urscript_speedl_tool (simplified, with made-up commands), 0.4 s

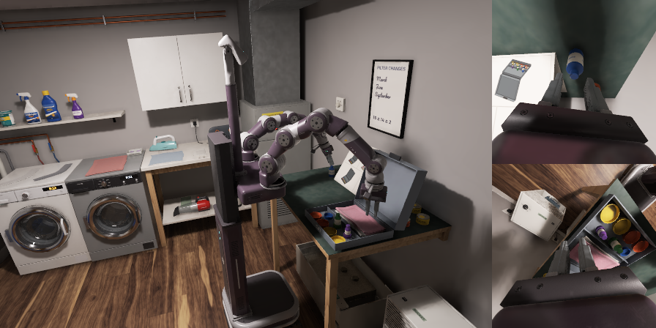R 473 661 1028, 4 100 8, -89 0 45, 20. L 530 754 1837, 35 94 -1, 2 0 100, 42. Base. Camera 1724, -3 37 93, 100 8 0

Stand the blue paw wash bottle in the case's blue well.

right: speedl(in_tool([-0.001, -0.001, 0.000, 0.00, 0.00, 0.00]), a=5)
right: rq_move(200)
left: speedl(in_tool([0.016, 0.001, 0.100, 0.00, 0.00, 0.00]), a=5)
left: rq_move(80)
set_base([0.000, 0.000, 0.000])
